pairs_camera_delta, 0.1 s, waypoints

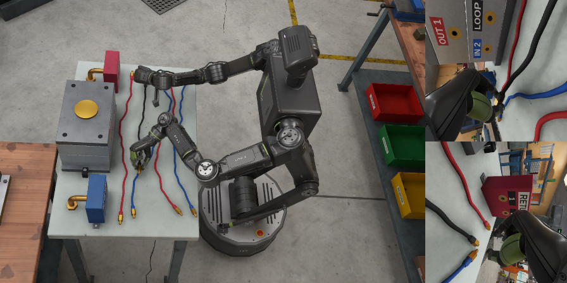R -313 -294 2011, -1 -20 98, -98 -18 -5, 17, tips 15 24 125, 15 69 125, 6 43 75, -10 40 66, -21 39 59. L -298 103 1773, -8 98 20, 99 5 13, 5, tips 15 -33 124, 16 -60 125, 7 -46 62, -10 -43 55, -22 -42 50. Base. Camera 1620, 14 -54 -83

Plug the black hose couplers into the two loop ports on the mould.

R: position x=+0 y=+2 z=-4 rotation rx=+0.1 ry=+0.1 rz=+0.0 grip=-1 thumb thumb_x=+0 thumb_y=+0 thumb_z=+0 index index_x=+0 index_y=+0 index_z=+0 middle middle_x=+0 middle_y=+0 middle_z=+0 ring ring_x=+0 ring_y=+0 ring_z=+0 little little_x=+0 little_y=+0 little_z=+0 | L: position x=+0 y=+8 z=-5 grip=-5 thumb thumb_x=+1 thumb_y=-16 thumb_z=-5 index index_x=+2 index_y=+14 index_z=-5 middle middle_x=+0 middle_y=+1 middle_z=+1 ring ring_x=+0 ring_y=+1 ring_z=+1 little little_x=+0 little_y=+0 little_z=+1 | base forward=+0 left=+1 turn_left=+0.0
